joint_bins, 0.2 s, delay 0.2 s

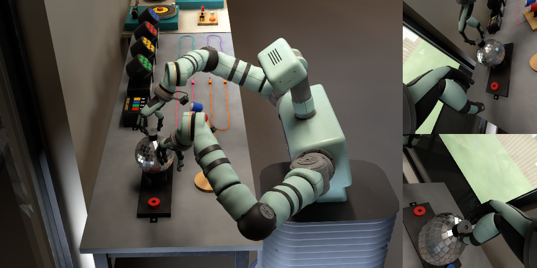R joints 117 47 -65 91 110 -100 83, 580 -13 238, -2 -1 -100, 94 33 -2, 28, tips 13 19 104, 20 59 106, 6 59 105. L joints 95 79 -41 111 127 -96 50, 511 187 253, 0 0 -100, -78 62 0, 44, tips 13 -11 104, 20 -67 106, 5 -68 105. Torso joints 141. Base. Camera 428 1316 1149, 0 -82 -57, -100 2 -1

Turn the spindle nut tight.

128 128 128 128 128 128 128 26 131 152 119 127 116 124 128 117 123 128 128 128 128 128 128 128 140 128 128 128 128 128 128 128 128 128 128 128 128 128
